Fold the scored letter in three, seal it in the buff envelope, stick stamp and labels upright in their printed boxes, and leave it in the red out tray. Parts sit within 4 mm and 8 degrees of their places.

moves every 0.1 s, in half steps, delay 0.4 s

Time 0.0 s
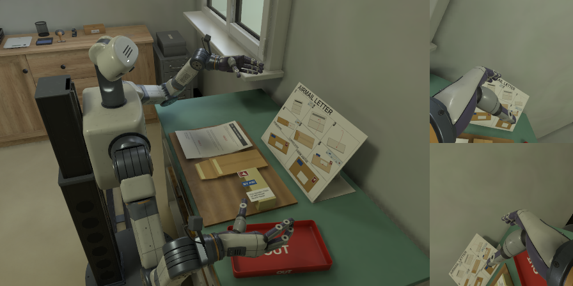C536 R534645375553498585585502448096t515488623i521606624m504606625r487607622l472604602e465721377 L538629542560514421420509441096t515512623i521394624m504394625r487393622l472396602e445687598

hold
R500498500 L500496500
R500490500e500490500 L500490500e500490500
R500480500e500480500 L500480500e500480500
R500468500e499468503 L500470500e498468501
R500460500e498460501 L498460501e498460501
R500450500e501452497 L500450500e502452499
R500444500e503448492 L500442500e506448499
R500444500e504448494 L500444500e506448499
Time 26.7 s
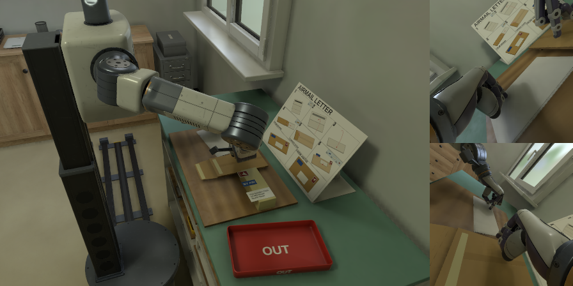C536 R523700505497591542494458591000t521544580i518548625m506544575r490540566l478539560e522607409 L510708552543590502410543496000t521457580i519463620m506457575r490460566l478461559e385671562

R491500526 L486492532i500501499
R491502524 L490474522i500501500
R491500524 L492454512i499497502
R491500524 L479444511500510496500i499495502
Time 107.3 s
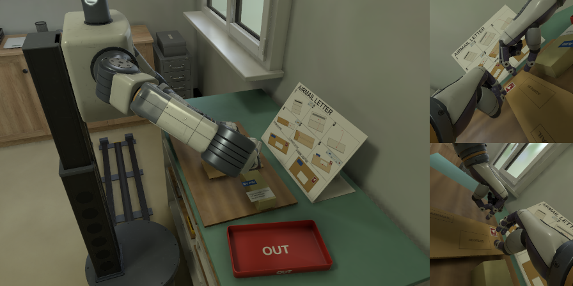C536 R537694490510590543507456589019t515530624i524564626m507564626r490540566l479539559e511609388 L527697507541591503409541494000t521456580i517452625m507456574r490460566l477462559e437663575

R509518525493482503500 L500530500
R504514509e502514519 L500522500
R501516502e497522499 L499518498
R499514498e498524494 L499512498
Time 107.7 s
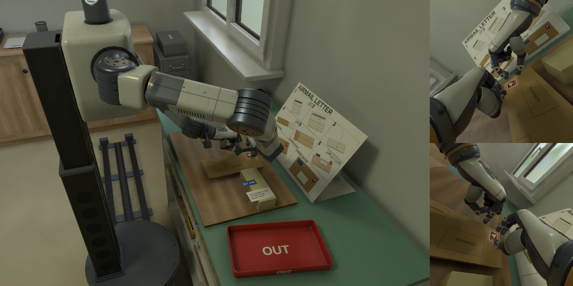C536 R542698501495593536484464592019t515530624i524564626m507564626r490540566l479539559e524600414 L527701507540591513414542472000t521456580i517452625m507456574r490460566l477462559e437667563

Re498514494 L499508498
R500504500 L500508500
R503502501 Li500502499
hold
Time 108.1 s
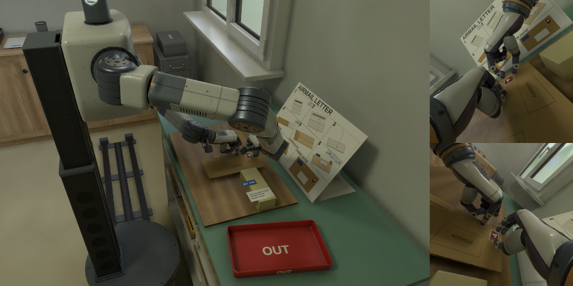C536 R543701503492594533479466592019t515530624i524564626m507564626r490540566l479539559e525603421 L527705507540591513414542471000t521456580i517451625m507456574r490460566l477462559e437668561

hold
L500508500501500502500i499500500
Li500499500
R501504502 Li499500500
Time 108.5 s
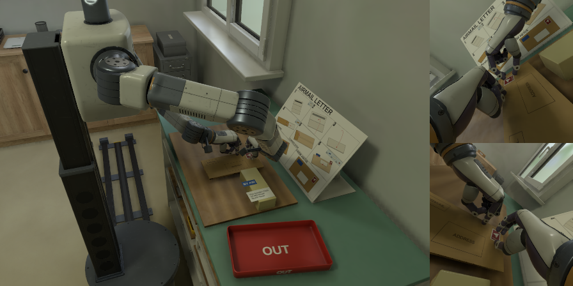C536 R542702503493594533479466592019t515530624i524564626m507564626r490540566l479539559e525605420 L527705507541590513414543471000t521456580i517451625m507456574r490460566l477462559e437668561

R501508502501498502500e497514497 Li500503499
R501510502e496518495 Li500499500
R501510502e496516495 Li500501500
R500510504e497512497 Li500504499
R498510505e497512499
R499510507t500498501e497512497 Li501505498
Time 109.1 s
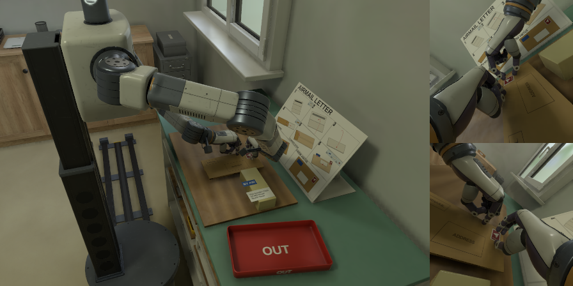C536 R542702503492594534479466591019t515530624i524564626m507564626r490540566l479539559e525606420 L527705507541590513414543471000t521456580i517450625m507456574r490460566l477462559e437668561

R499508507t499497501e497512497
R498508505e497512499
Rt499496501 Li500503499
Li500502499
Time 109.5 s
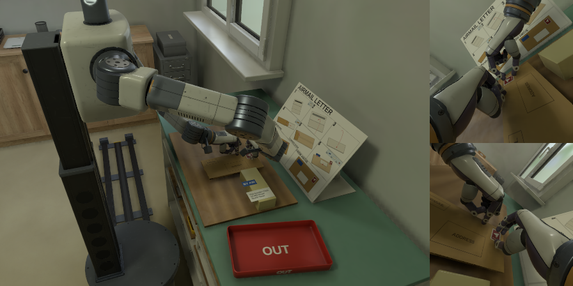C536 R542703503492594534479466591018t515531624i524564626m507564626r490540566l479539559e524608420 L527705507541590514414543471000t521456580i517451625m507456574r490460566l477462559e437668561

Li500503499
Rt499496501
Rt499495501 Li500502499
R499510503 Li501504498
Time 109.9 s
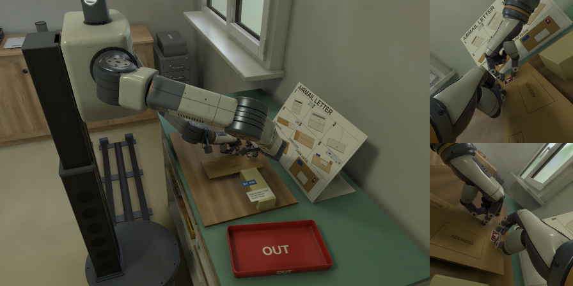C536 R542702504492594533479466591018t515531624i524564626m507564626r490540566l479539559e524609419 L527705507541590514415543471000t521456580i517451625m507456574r490460566l477462559e437668561

R498510505
R498510505 Li500502499
R498510505
R499510507 Li502509496
Li502511496
R499512507t500497501 Li502512495
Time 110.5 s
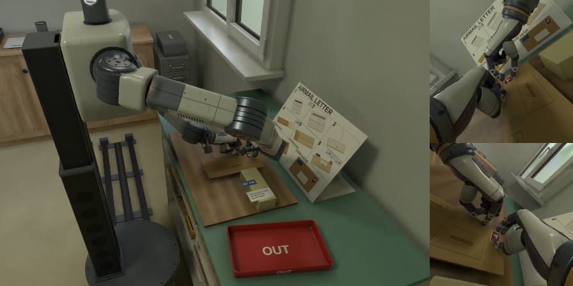C536 R542702505492594534479466591019t515530624i524564626m507564626r490540566l479539559e524609419 L527705507541590514415543471000t521456580i517450625m507456574r490460566l477462559e437668561

R496512506 Li502512495
R496512506 Li502509496
R496512506t499498501 Li501509496
Li500509496
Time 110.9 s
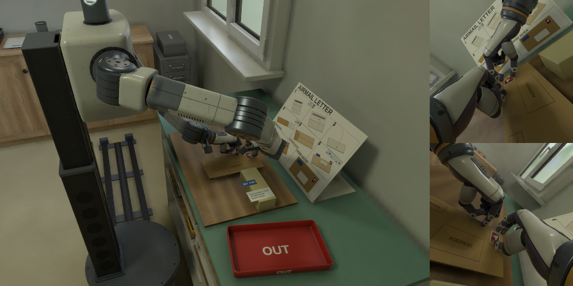C536 R542702505492594533479466591020t515529624i524564626m507564626r490540566l479539559e524608420 L527705507541590514415543471000t521456580i518452624m507456574r490460566l477462559e437668561

Rt499500501
hold
hold
R498514505t500501500 Li501508496
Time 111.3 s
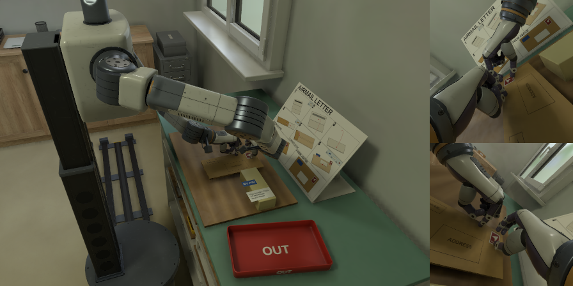C536 R542702506492594533479466592022t515527625i524564626m507564626r490540566l479539559e524608420 L527705507541590513415543471000t521456580i519457622m507456574r490460566l477462559e437668561

Li501506497
Rt500502499 Li501507496
R497514508t499502499
R495512509t499502499 Li501506497
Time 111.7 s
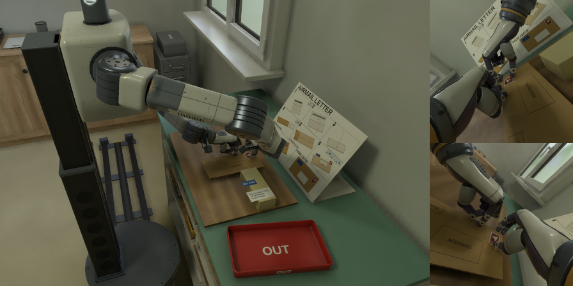C536 R542702506492594533479466592021t515528626i524564626m507564626r490540566l479539559e524608420 L527705507541590514415543471000t521456580i519459622m507456574r490460566l477462559e437668561

Rt499503499 Li501505498
hold
R497512508t499505499 Li500503498
Rt500506499 Li499502498
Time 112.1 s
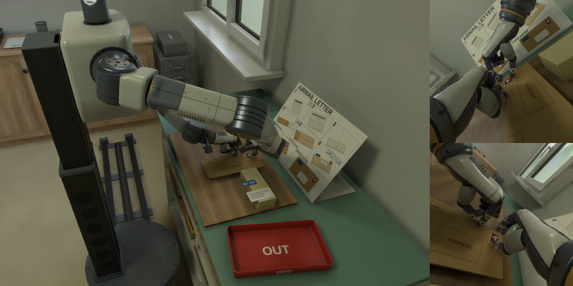C536 R542702506492594533479466592022t515528625i524564626m507564626r490540566l479539559e524608420 L528705507541590514415543471000t521456580i519459622m507456574r490460566l477462559e437668561

R497512508t500507499 Li499503498
Li499502499
Rt500508499 Li500503499
hold
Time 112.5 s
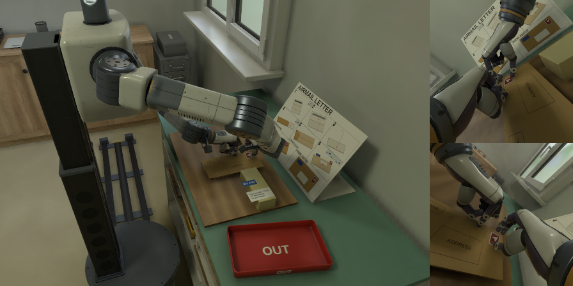C536 R542702506492594533479466592023t515526625i524564626m507564626r490540566l479539559e524608421 L527705507541590514415543471000t521456580i519459622m507456574r490460566l477462559e437668561

R499508507t500505499
hold
Rt499498500
Rt499497501 Li499501499
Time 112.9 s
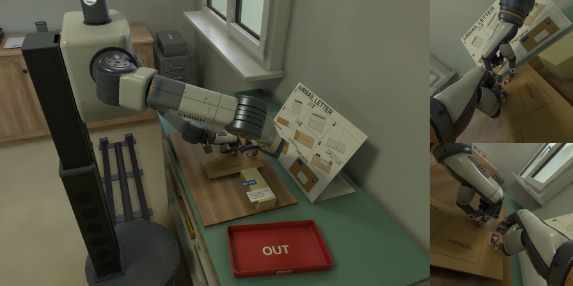C536 R542702507492594533479466592019t515530624i524564626m507564626r490540566l479539559e524608421 L527705507541590513415543471000t521456580i518459622m507456574r490460566l477462559e437668561

Rt500496501 Li499501500
Rt500495501 Li499500500
Rt500494502
R502500499t500493502
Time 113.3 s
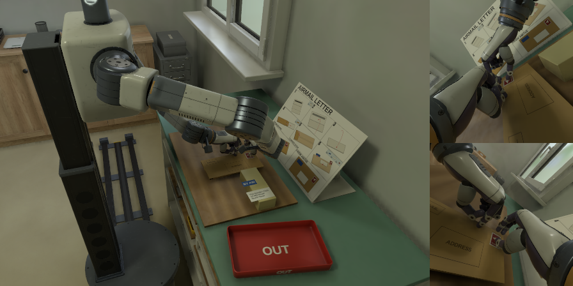C536 R541703508492594534479465591014t515535623i524564626m507564626r490540566l479539559e524609421 L527705507541590513414543471000t521456580i519460621m507456574r490460566l477462559e437668561

R502494499t500492502 Li499499500
R501490497503500501500t500492501 Li498498500
R502490495508498503500 Li498497501
R502492490518498505500t501500500
R505496482527498508500t500503500
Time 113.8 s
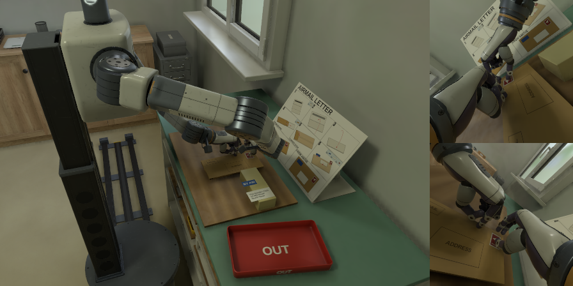C536 R541702508492594534479465591016t515533624i524564626m507564626r490540566l479539559e524609421 L527705507541590513414543471000t521456580i518459622m507456574r490460566l477462559e437668561

R506500478534498509500
R506502478536496508500
R506504480534496509500
R506506480532498508500
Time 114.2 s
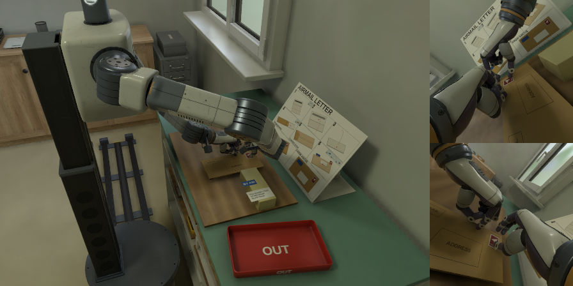C536 R541700507490592539478460589023t515526625i524564626m507564626r490540566l479539559e523610419 L527705507541590513414543471000t521456580i518459622m507456574r490460566l477462559e437668561

R505508487525498507500
R502512495
R501512502505498502500
R500512504
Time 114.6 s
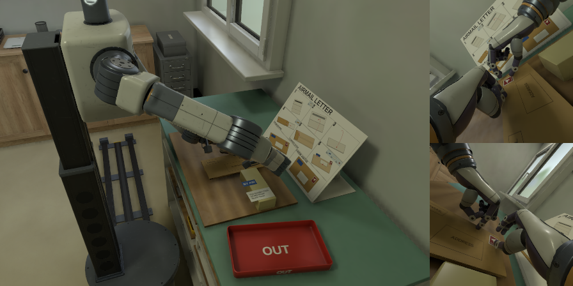C536 R542700503483578560480437575020t515530625i524564626m507564626r490540566l479539559e518623415 L527705507541590513414543471000t521456580i518458622m507456574r490460566l477462559e437668561

R500510504
R500508504
R500506504t500497500
hold
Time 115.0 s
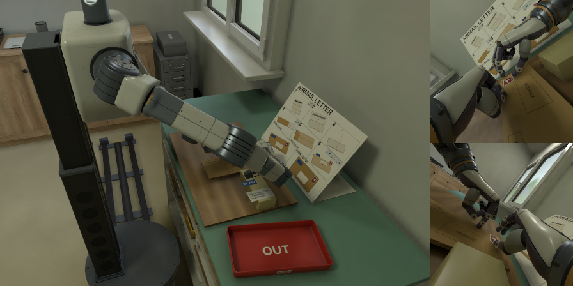C536 R542701502481572567481431569020t515530625i524564626m507564626r490540566l479539559e517627416 L527705507541590513414543471000t521456580i518458622m507456574r490460566l477462559e437668561

Rt500495500
hold
Rt500495501
Rt500494501
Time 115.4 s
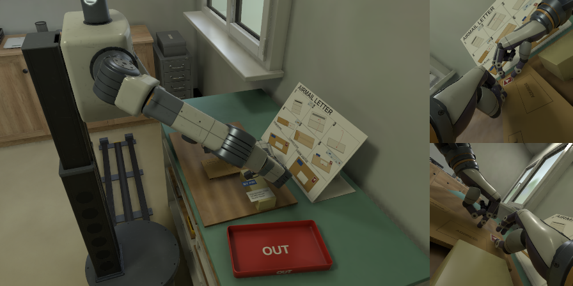C536 R542702502481572567481430569016t515533624i524564626m507564626r490540566l479539559e517628417 L527705507541590513414543471000t521456580i518458622m507456574r490460566l477462559e437668561

R499506503
Rt500494502
R498508505t500494502
Rt500493502
R497510508
Rt500492502
R497510508t500491502
Li498498501
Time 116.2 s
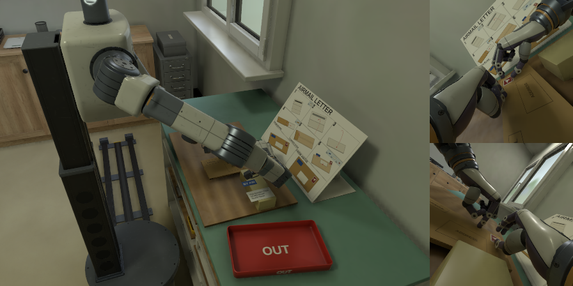C536 R542702503481572567481430569017t515532624i524564626m507564626r490540566l479539559e517628418 L527705507541590513414543471000t521456580i518458622m507456574r490460566l477462559e437668561

R496512511t500491502
Rt500490502
R496514511 Li498496501
R494514511
R495514513t500489502 Li497495501
Li498497501
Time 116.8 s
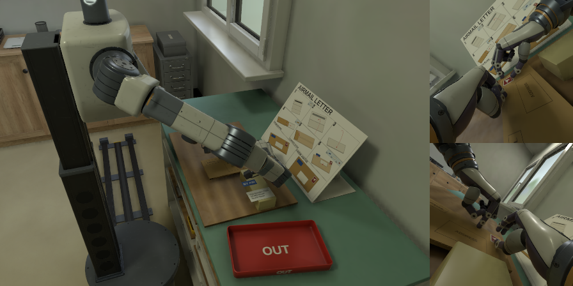C536 R542702503481572567481430569018t515532624i524564626m507564626r490540566l479539559e517628418 L527705507541590513414543471000t521456580i518458622m507456574r490460566l477462559e437668561

R495516513t500489502 Li498498501
Li498498501
Rt499489502 Li498499500
Rt499488502
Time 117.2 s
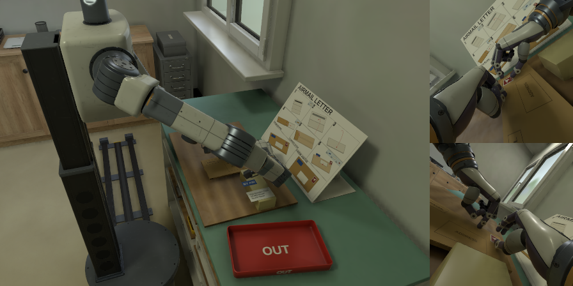C536 R542702503481572567481430569018t515531624i524564626m507564626r490540566l479539559e517628418 L527705507541590513414543471000t521456580i518456623m507456574r490460566l477462559e437668561

Li499500500
hold
R493516514
Li499501500
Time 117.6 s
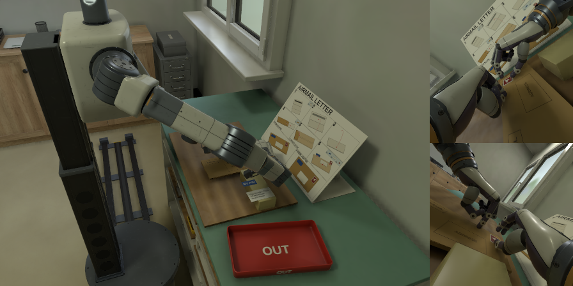C536 R542702503481572567481431569018t516531624i524564626m507564626r490540566l479539559e517628418 L527705507541590513414543471000t521456580i518456623m507456574r490460566l477462559e437668561

Rt499487502
R497516508 Li499500500
R497516508t498486502 Li498498500
Rt498485502
Li498496501
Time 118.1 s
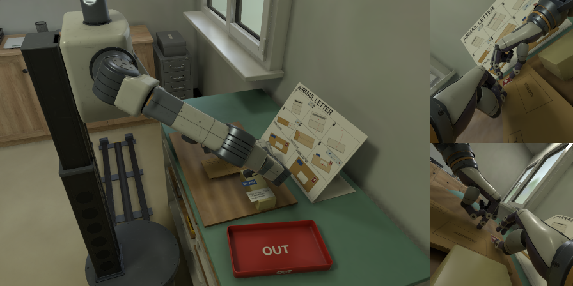C536 R542702504481572567481430569017t515532624i524564626m507564626r490540566l479539559e517628419 L527705507541590513414543471000t521456580i518457623m507456574r490460566l477462559e437668561

R496516506
R496516506t498484503
Rt498483503 Li498497501
R499516507 Li498498500
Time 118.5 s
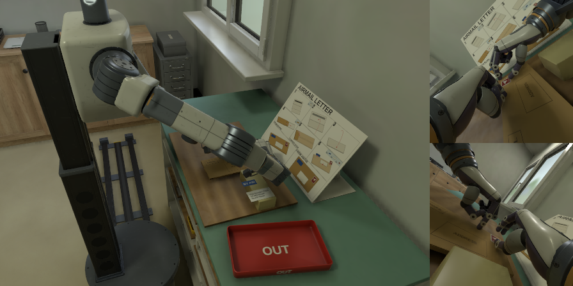C536 R541702505481572567481430569017t515532624i524564626m507564626r490540566l479539559e517629419 L527705507541590513414543471000t521456580i518456623m507456574r490460566l477462559e437668561

Rt499482502 Li498499500
Rt499481502 Li498498501
Li498498501
Rt498480502 Li499500500
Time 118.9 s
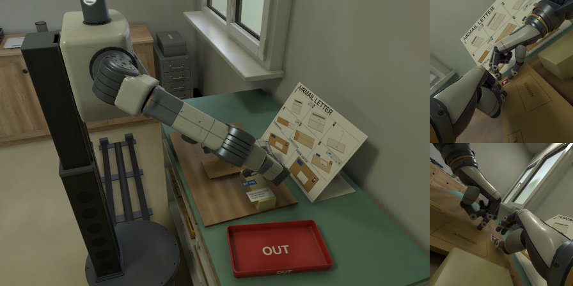C536 R541702505481571567481430569017t515532624i524564626m507564626r490540566l479539559e517629419 L527705507541590513414543471000t521456580i518456623m507456574r490460566l477462559e437668561

Li499502499
hold
R499514503t498480502
R498512501 Li500503499
R498510501t498480502
R499508498 Li500504498
R501506497t499480501
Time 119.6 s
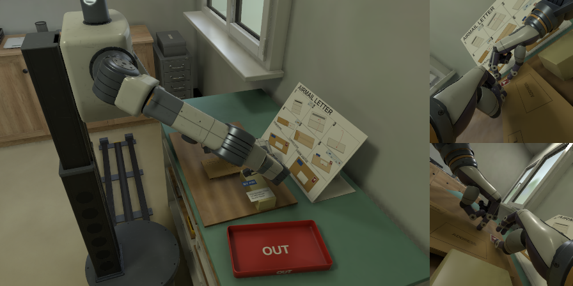C536 R541702506481571567481430569018t515532624i524564626m507564626r490540566l479539559e517629419 L527705507541590513414543471000t521456580i518457622m507456574r490460566l477462559e437668561

R502504495t499481501
R503500492t499482501
R502498490t499484501
Rt500487501
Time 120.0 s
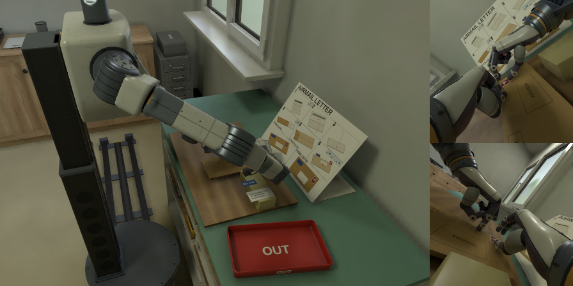C536 R541701506480571567481430569020t515530624i524564626m507564626r490540566l479539559e517628419 L527705507541590513415543471000t521456580i518458622m507456574r490460566l477462559e437668561

R503504497t500491501 Li500504498
Rt500494501
Rt500495501 Li501504498
Rt500497501
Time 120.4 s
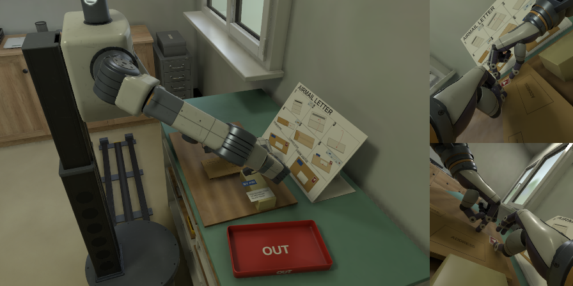C536 R541700505480571567481430569026t514523625i524564626m507564626r490540566l479539559e517627417 L528705507541590513415543471000t521456580i518458622m507456574r490460566l477462559e437668561

R501502497t500498501 Li501505498
R500494496t500499501
R502486495498504501500t500501500 L498506501
R503482492498510501500t501504499 L498494501
R502484490496518502500t501507499 L498482501500508500500
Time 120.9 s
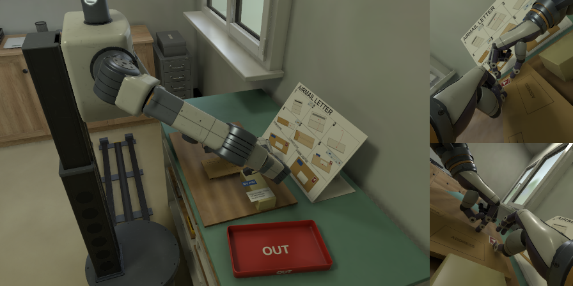C536 R541700505480572567481430569026t515523625i524564626m507564626r490540566l479539559e517627417 L528705507541590513415543471000t521456580i519458622m507456574r490460566l477462559e437668561

R502490488494528501500t500506499 L502476504498524496500i499499500
R501496487492534501500e485486441 L502480506497536493500i499494503
R501498487493540503500e477492438 L503488507496540491500i498492504
R501498487493540503500 L505492507494542492500i499493503
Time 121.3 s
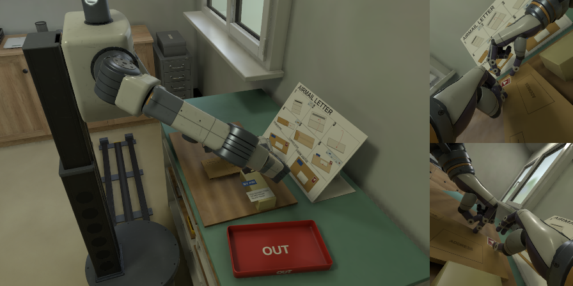C536 R542697503484573567486431571024t515525625i524564626m507564626r490540566l479539559e517624411 L527703507540591513414542472000t521456580i519462620m507456574r490460566l477462559e437668562

R501498487493540503500 L505494507494546492500e500462574
R501500487492540501500 L508494508496550491500e504458575
R502500488492542501500 L506496508495552489500e504456570
R500500489490538502500 L506496508494548492500
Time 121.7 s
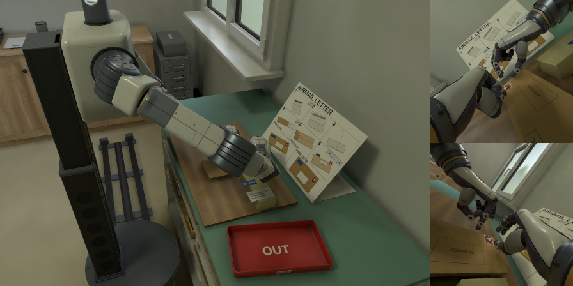C536 R543696501498576565503435576020t515529625i524564626m507564626r490540566l479539559e515622402 L528700508546589502412546490000t521456580i518454624m507456574r490460566l477462559e436665571

R500500491493532503500 L505496507495542493500
R502500495494528502500 L507496506495536493500
R500502496496526502500 L505498507495534493500
R500502496496524500500 L505498507497534493500
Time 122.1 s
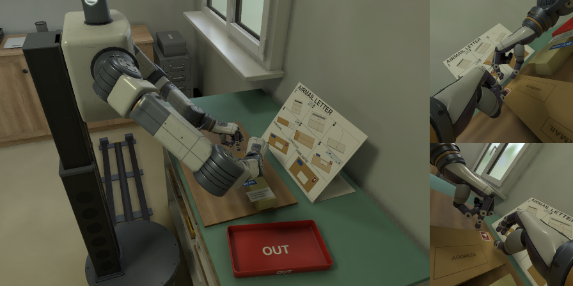C536 R543696498516580558527440575020t515529625i524564626m507564626r490540566l479539559e503629389 L530699508549585481417552521000t521456580i518454624m507456574r490460566l477462559e436655588

R502502495496526500500 L504496505497534493500
R506504493494528501500 L507496506497536493500
R507506491492534501500 L508496508495542493500
R507504491492538501500 L509498507494548492500
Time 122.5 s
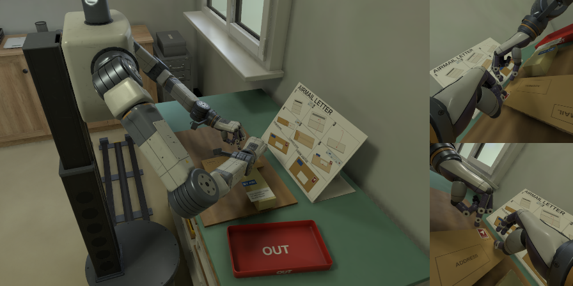C536 R544696497524582552541443572020t515529625i524564626m507564626r490540566l479539559e486645386 L531698509546582467427557538000t521456580i518454624m507456574r490460566l477462559e437651593

R505506491492542501500 L509496507495552489500
R505504491492540501500 L509494507495554489500
R505504496494526501500 L509494505494550492500
L509494505495544493500
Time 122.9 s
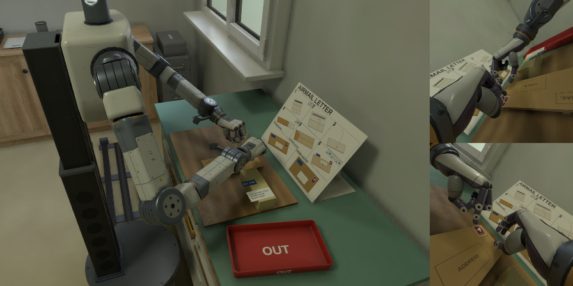C536 R544697495531585543554447566020t515529625i524564626m507564626r490540566l479539559e470660392 L531697509541579455440560553000t521456580i518454624m507456574r490460566l477462559e439649594

L507498501498530494500
L504500498499516498500
L499500498
L498500501500502500500
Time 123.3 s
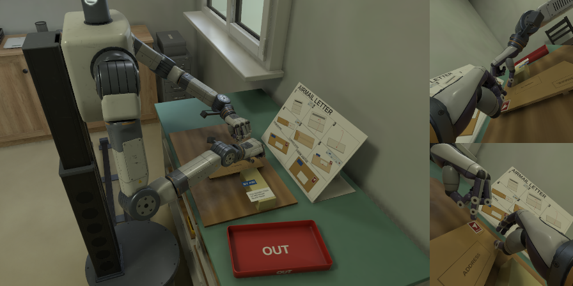C536 R545698493538587531568451555020t515529625i524564626m507564626r490540566l479539559e450672409 L533696510528575440466566567000t521456580i518454624m507456574r490460566l477462559e446647591

hold
R500500500
Lt500498501i500497501
Lt501487508i502493502
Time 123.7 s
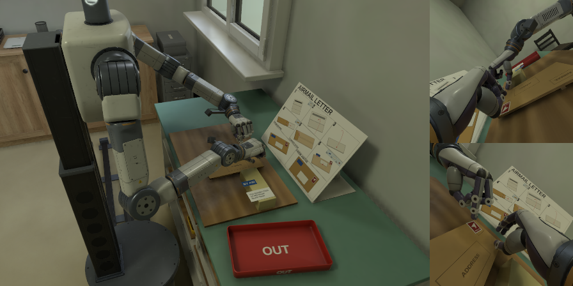C536 R546698493538587531568450555020t515529625i524564626m507564626r490540566l479539559e450673410 L533696510523574437474567570000t521456580i518454624m507456574r490460566l477462559e451646588

Li502493502
Lt500494511i502493502
Lt499499513i501492502
Lt499502514i500492501
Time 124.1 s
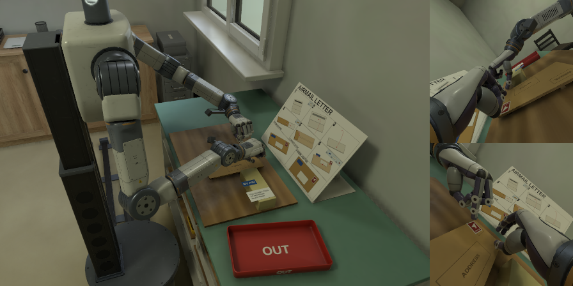C536 R546698493538587531567450555020t515529625i524564626m507564626r490540566l479539559e450673410 L533696510523574437475567570000t521455581i518453624m507456574r490460566l477462559e451646588

Lt499504514i500492501
Lt498507514i500492501
Lt498509513
Lt497509512i501492501
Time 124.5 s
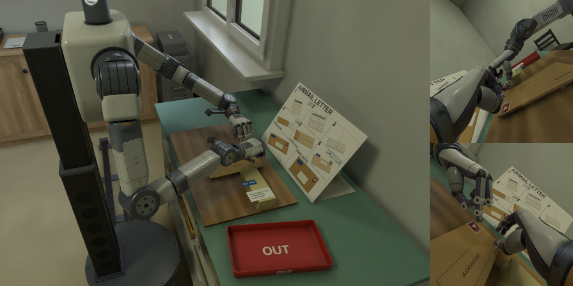C536 R546698493539587531567450555020t515529625i524564626m507564626r490540566l479539559e450672410 L533696510523574437475567570000t521449594i520439628m507456574r490460566l477462559e451646588

Lt498508509i501492500
Lt498507507i501492500
Lt498507506i500492500
Lt498508506i500492500
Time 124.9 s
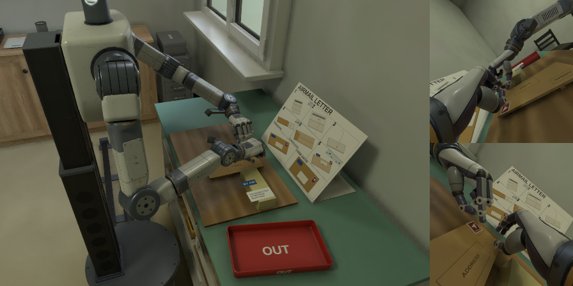C536 R546698493539587531567450555020t515529625i524564626m507564626r490540566l479539559e450672410 L533696510523574437474567570000t518459614i520430629m507456574r490460566l477462559e451646588

R500502500 Lt499506504i500492500
R503510501 L501504497508500503500i500492500
R505516502 L502510495513500505500i500492499
R505516502 L504512494516500506500i500492499
R503514501 L504514494516500506500i501492499
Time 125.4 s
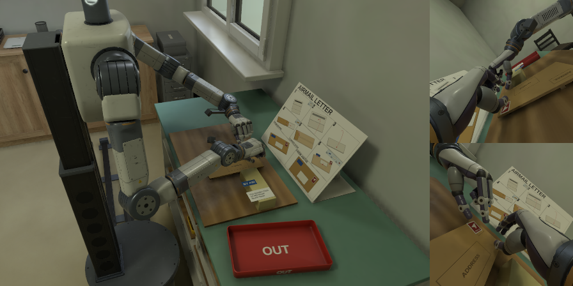C536 R546698493539587531567450555020t515529625i524564626m507564626r490540566l479539559e450672410 L533696510523574437474567570015t515469623i521423629m507456574r490460566l477462559e451646588

R500512500 L504514494518500505500
R498508501 L502514495518500505500i501492499
R500508500 L502512495516500506500i500492499
R500506500 L502512495516500506500i500492499
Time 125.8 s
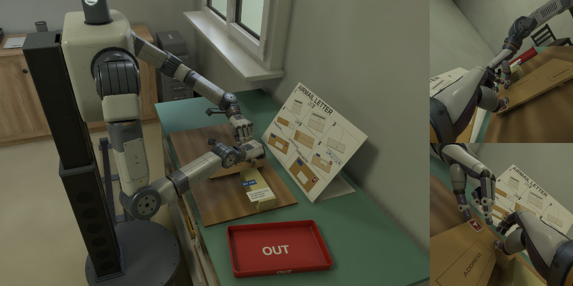C536 R546701494538587531567450555020t515529625i524564626m507564626r490540566l479539559e450673410 L534698509520580443472560575020t515471624i521417629m507456574r490460566l477462559e453644589

Li500493498
Rt501497501 Li500494498
Li500499499
Rt501496501 Li500505500
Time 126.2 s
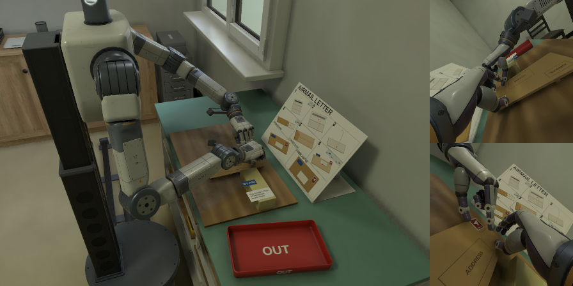C536 R546702494539587531567450555017t515532624i524564626m507564626r490540566l479539559e450673411 L534701509517587454470549582025t515471624i521407628m507456574r490460566l477462559e458638589

Li500507501
Rt501495501 L503500497i500507500
L502500495i500506500
Rt501494501 L501500493i500505500
